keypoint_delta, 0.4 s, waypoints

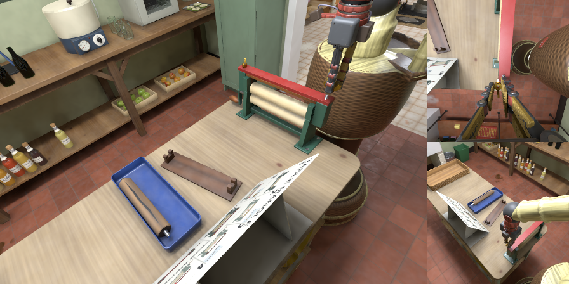R 284 383 559, 1 100 0, 67 -1 74, 17. Base. Camera 659, -8 71 70, 99 12 0

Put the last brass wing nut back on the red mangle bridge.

R506519521517500510480500494 B500500500
